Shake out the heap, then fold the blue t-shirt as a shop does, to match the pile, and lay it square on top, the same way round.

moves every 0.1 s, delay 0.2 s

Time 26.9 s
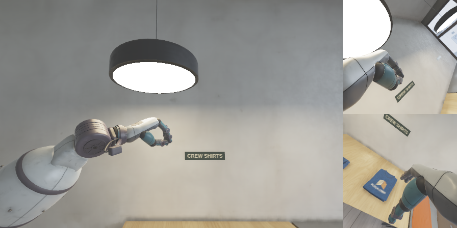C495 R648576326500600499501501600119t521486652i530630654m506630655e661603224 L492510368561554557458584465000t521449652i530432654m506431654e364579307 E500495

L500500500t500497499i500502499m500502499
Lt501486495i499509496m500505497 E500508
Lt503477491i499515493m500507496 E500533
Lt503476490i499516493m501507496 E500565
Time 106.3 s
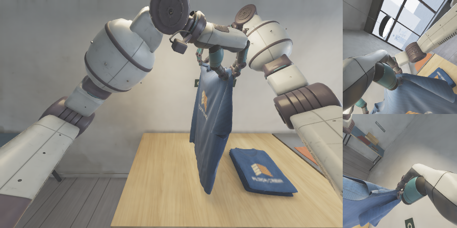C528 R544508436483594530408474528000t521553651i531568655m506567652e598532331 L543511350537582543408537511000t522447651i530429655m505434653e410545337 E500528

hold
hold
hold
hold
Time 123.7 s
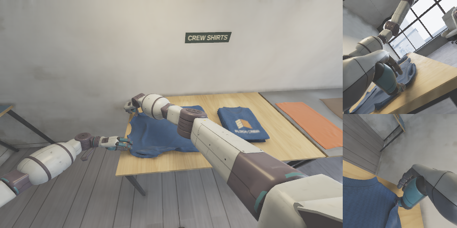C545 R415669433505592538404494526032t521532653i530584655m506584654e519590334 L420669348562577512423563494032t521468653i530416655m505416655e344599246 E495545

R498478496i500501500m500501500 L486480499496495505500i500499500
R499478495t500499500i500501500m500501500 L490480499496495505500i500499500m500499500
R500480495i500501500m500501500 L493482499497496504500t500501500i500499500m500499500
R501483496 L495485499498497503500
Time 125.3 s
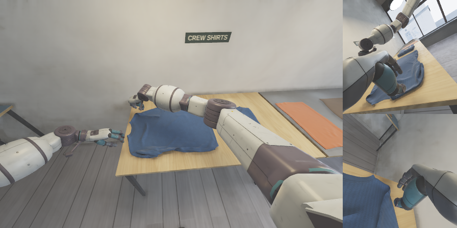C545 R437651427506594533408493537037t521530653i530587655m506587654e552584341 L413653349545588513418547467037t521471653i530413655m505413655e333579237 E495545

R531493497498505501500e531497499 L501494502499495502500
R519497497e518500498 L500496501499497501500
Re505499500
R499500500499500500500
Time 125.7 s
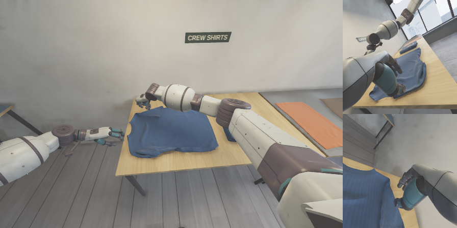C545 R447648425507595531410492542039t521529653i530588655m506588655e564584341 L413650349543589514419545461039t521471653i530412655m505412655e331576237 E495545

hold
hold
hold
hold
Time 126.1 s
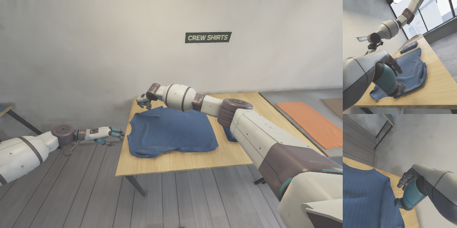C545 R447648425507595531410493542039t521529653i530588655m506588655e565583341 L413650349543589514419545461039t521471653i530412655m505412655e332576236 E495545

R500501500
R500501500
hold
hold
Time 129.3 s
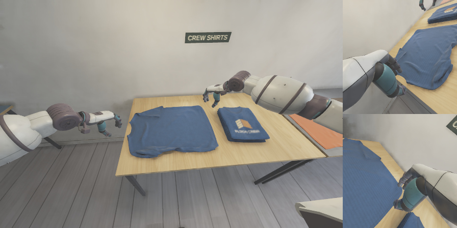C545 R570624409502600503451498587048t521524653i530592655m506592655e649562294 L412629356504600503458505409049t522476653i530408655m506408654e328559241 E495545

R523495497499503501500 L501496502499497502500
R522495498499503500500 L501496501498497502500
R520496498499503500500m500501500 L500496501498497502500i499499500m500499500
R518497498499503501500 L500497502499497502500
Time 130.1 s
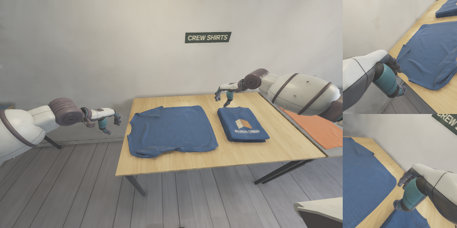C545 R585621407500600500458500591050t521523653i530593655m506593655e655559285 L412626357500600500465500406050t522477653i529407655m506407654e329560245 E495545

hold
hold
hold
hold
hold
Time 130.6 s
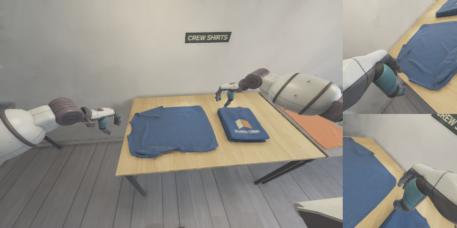C545 R585621407500600500458500591050t521523653i530593655m506593655e655559285 L412626357500600500465500406050t522477653i529407655m506407654e329560245 E495545

hold
R498501495500501500500 L506502498501499500500
R497502489500502500500 L512504496502499500500i500501500m500501500
R497504485500503500500 L516505494503499500500
R498505483500503500500 L517505494504499499500
R497506482499503500500 L519506494504499499500
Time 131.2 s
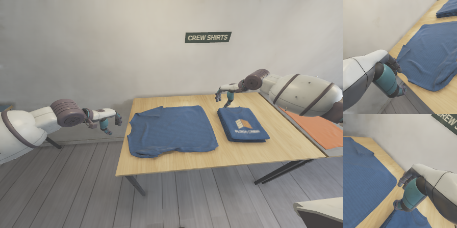C545 R584622403500600500460500592050t521523653i530593655m506593655e657558283 L416628356500600503467502406049t522477653i529407655m506407654e330562245 E495545

R496506481499503500500i500499500m500499500e506494489 L520508494504498499500
R495508479500503500500 L521510493504498499500t500499500
R495509477500504500500t500501500 L524510492505498498500i500501500m500501500
R494512474500505500500 L526512491506498498500t500497500i500503499
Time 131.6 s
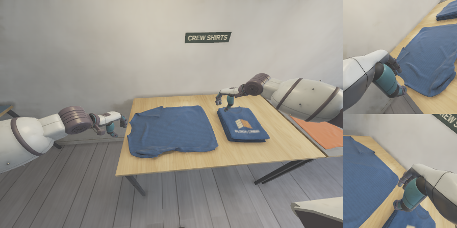C545 R583625395500600500465500594049t521523653i530593655m506593655e659556278 L425631354502600509469509405049t522477653i529408655m506408654e331567246 E495545

R494513474500505500500t501500500m500499500 L527513491507498498500t500499500i500502500
R494515473499506500500t500501500 L528515491507497498500t500498500i500502500
R493517472499506500500i500499500 L529517491507497498500t500495500i500504500m500502500
R492519472500506500500t500501500 L529518491508497498500t499500500i500501500m499500500e511529504
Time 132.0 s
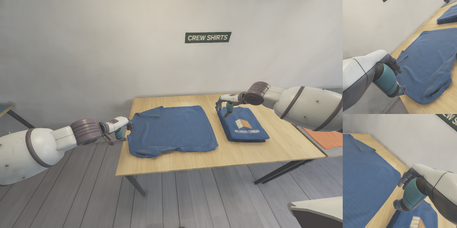C545 R580629385500600500472500596048t521524653i530592655m506592655e662556272 L435636351504598517472518405046t522475653i529410655m506408654e334576248 E495545

R491520472500506500500t500501500m500499500 L527518491508497498500t500497500i500503500m500501500
R492521473499506500500 L526519491508497498500t500501500i500499500m500501500
R492520475500507500500t500501500i500499500 L525519492509497498500
R491522476500507500500 L523520493508497498500m500502500
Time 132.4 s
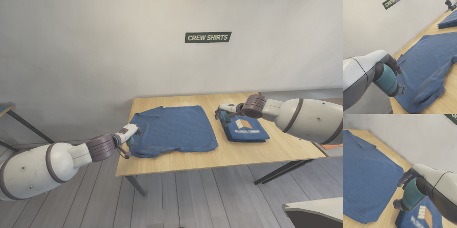C545 R577639371500600500482500598046t521525653i530591655m506591655e663556267 L449645347506595530478531407041t521472653i529413655m506410654e339589248 E495545

R491522478499506500500 L520520494507497499500
R492522481499504500500 L517519495506497499500
R493521483500502499500 L515518495504498499500
R493520485 L513517496t500499500e511515500
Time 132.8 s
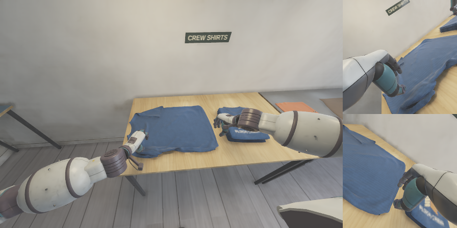C545 R573648361500600500491500600045t521525653i530590655m506591655e663560266 L458653344507591540483541410042t521473653i529411655m506411654e347603245 E495545

R493520487 L511515497
R494519489e498505503 L509515498
R495518491 L508514498
R496515493 L506511498
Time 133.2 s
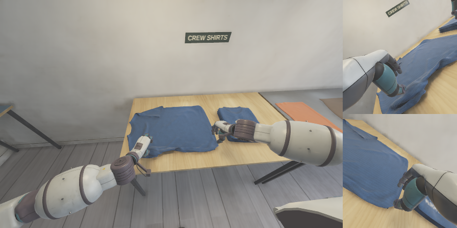C545 R570657355500600500492500600045t521525653i530590655m506591655e662563266 L463660343507591542484542411041t521472653i529411655m506412654e351610246 E495545

R496514493 L504510499
R496513494 L504510499
R497511495 L504508499
R498507497 L503505499
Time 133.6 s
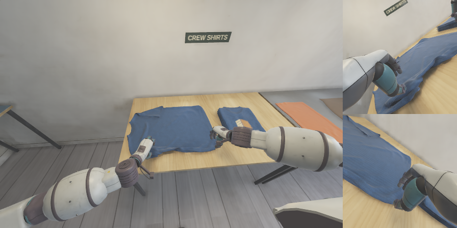C545 R568663352500600500492500600045t521525653i530590655m506591655e661566267 L465665343507591542484542411041t522472653i529411655m506412654e353613245 E495545

hold
hold
hold
hold
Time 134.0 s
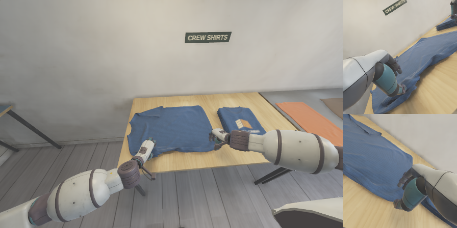C545 R568665351500600500491500600045t521525653i530590655m506591655e661567267 L466666342507591542484542411041t522472653i529411655m506412654e354614245 E495545

hold
L499500500
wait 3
L500501500
L500504500
L500505500
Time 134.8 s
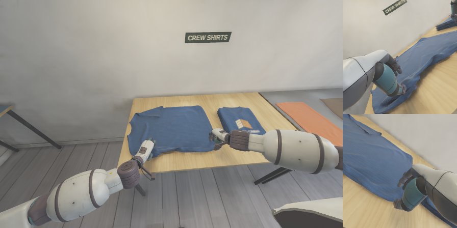C545 R568665351500600500491500600045t521525653i530590655m506591655e661567267 L465666342507591542484542411041t522472653i529411655m506412654e354614244 E495545

L500505500
L500505500
L500506500
L501505501
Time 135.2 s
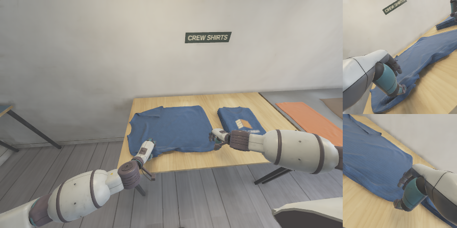C545 R568665351500600500491500600045t521525653i530590655m506591655e661567267 L465668342507591541484542411041t522472653i529411655m506412654e355615244 E495545

L501505501
L500506500
L500506500
L500505500e500499501
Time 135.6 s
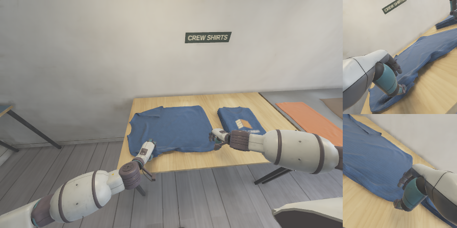C545 R568665351500600500491500600045t521525653i530590655m506591655e661567267 L466671342507591542484542411041t522472653i529411655m506412654e355616243 E495545

L500505500
L500506500
L501507499
L501505500
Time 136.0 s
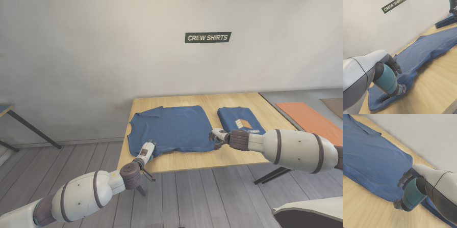C545 R568665352500600500491500600045t521525653i530590655m506591655e661567267 L466674343507591541484542411041t522472653i529411655m506412654e356616244 E495545

R500500500 L500500500t500501500
hold
Lt500503500
hold
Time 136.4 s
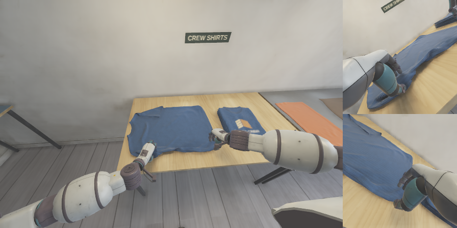C545 R568665351500600500491500600045t521525653i530590655m506591655e661567267 L466674343507591541484542411040t521471653i529411655m506412654e356616243 E495545

Lt500502501
hold
Lt501502501
L499500498
L499500495
L499501493
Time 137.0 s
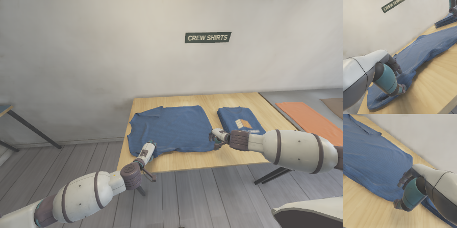C545 R568665351500600500491500600045t521525653i530590655m506591655e661567267 L466674342507591541484542411040t522472654i529411655m506412654e356616243 E495545

L499500492t500503500
L499500492501500499500
L499501493
L499501493500501500500
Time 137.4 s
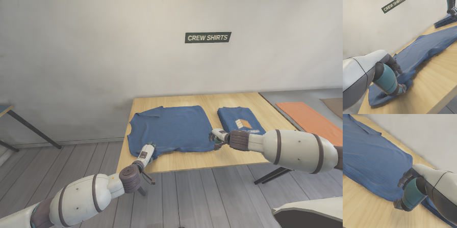C545 R568665352500600500491500600045t521525653i530590655m506591655e661567267 L465674339507590542484543411041t522473653i529411655m506412654e355616241 E495545

L498501493499502500500
L498501493499503500500
L498501493499503500500t499502500
L498501493499503500500
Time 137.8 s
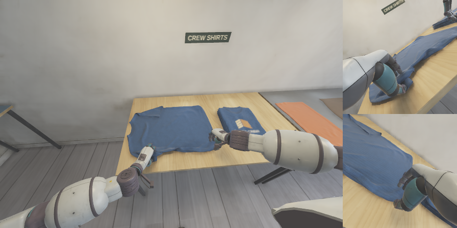C545 R568665352500600500491500600045t521525653i530590655m506591655e661567267 L464674335509591541481542411041t522472653i529411655m506412654e353614239 E495545

L497501493499503500500
L497501494499503501500
L498500494499503501500
L498500494498503500500
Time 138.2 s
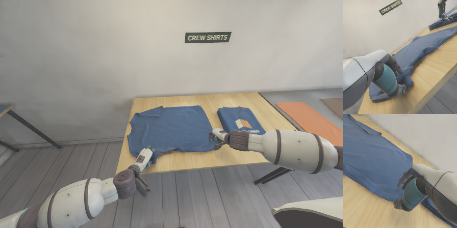C545 R568665352500600500491500600045t521525653i530590655m506591655e661567267 L463674332510592539477540411040t521472653i529411655m506412654e350611237 E495545

L497501493498503500500t500503500
L497501494499503500500
L497501493498503500500
L497501493498503501500t500502501
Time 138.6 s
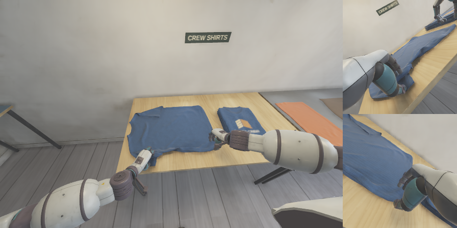C545 R568665352500600500491500600045t521525653i530590655m506591655e661567267 L462674329511592536473538412041t521473653i529411655m506412654e348608237 E495545

L497501494498503501500
L497501494498503500500t500499500i500502500
L496501494498503500500t500496499i500505499m500502500
Li500504500
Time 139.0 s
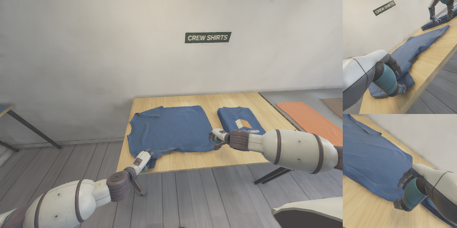C545 R568665351500600500491500600045t521525653i530590655m506591655e661567267 L461675326512594533469535412039t521471653i529412655m506412654e345604236 E495545

L499500499t500499500i500502500
hold
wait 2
R500503500 L500500500499499500500t500501500
R501505500 L500500499498497501500m500501500
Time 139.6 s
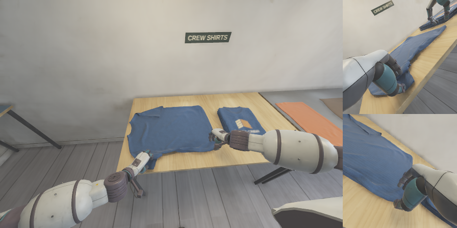C545 R568665352500600500491500600045t521525653i530590655m506591655e661567267 L460675326512594532468534412035t521469653i529415654m506413654e344603236 E495545

R501507500 L499500498497496501500t500499500i500501500
R502508500 L499501498496495501500t500494499i500504499
R502510499 L499501498496494502500t501486497i500509498m500504499
R501510499 L499500498495494502500t502479495i500514496m500507498
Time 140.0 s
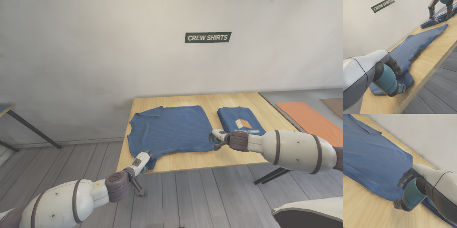C545 R568668352500600500491500600045t521525653i530590655m506591655e661568268 L460675325509595529473530409033t521468653i529417654m506414654e345604237 E495545

R501510500 L499501498494493502500t502480494i500513496m500508497
R501510500 L499501499493492502500t501486496i500510497m500507498
R500510500 L499502500492493502500i500506499m500505499
R500507500 L499501500493495502500t498516506i501490504m500497503
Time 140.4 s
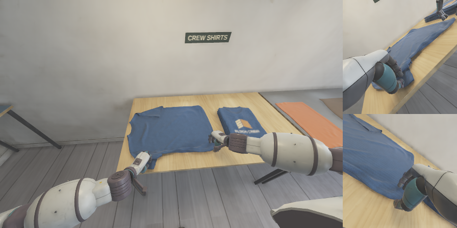C545 R569672351501600500491500600045t521525653i530590655m506591655e660570268 L459676324504598521482521404000t523447647i529431650m506422651e348608239 E495545

L499501500496498501500t498517506i501489504m500496503
hold
Li500497501
hold
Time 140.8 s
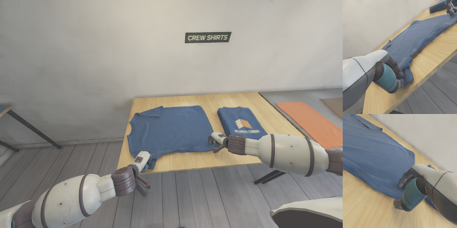C545 R569674351500600500491500600045t521525653i530590655m506591655e660571268 L459676324502599515486515402021t521462653i530421654m506420654e349609241 E495545

Lt500499500i500501500m500502500
R500502500 L500501501
L500502501i500501500
R500502500 L500503500
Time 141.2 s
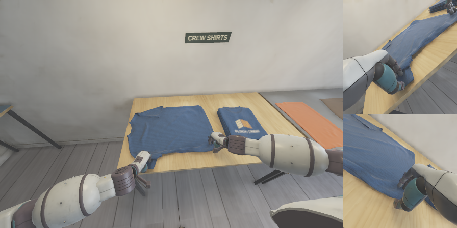C545 R569674351500600500491500600045t521525653i530590655m506591655e660571268 L459676324502599515486515402021t521463653i530421654m506421654e349609241 E495545

R500502501t500503500i500498500m500498500 L500503500
R500503501i500497500 L500503500t501496499i500502500m500501500
R500503502t500501500i500499500 L500503500t501492498i500504499m500502499
R500501502t500502500i500497500m500497500 Lt502488497i500507498m500504499
